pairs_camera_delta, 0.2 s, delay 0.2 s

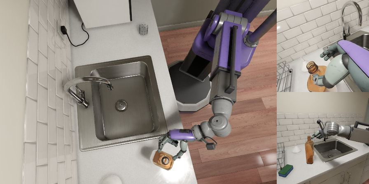R 119 249 697, -40 86 32, -87 -46 16, 52, tips 15 14 122, 23 81 123, 6 81 123, -8 32 78, -18 32 70. Camera 1911, -1 -32 -95

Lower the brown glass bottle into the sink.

position x=-14 y=+29 z=+11 rotation rx=-0.1 ry=+0.0 rz=+0.0 grip=+1 thumb thumb_x=+0 thumb_y=+0 thumb_z=+0 index index_x=+0 index_y=+0 index_z=+0 middle middle_x=+0 middle_y=+0 middle_z=+0 ring ring_x=+0 ring_y=+0 ring_z=+0 little little_x=+0 little_y=+0 little_z=+0
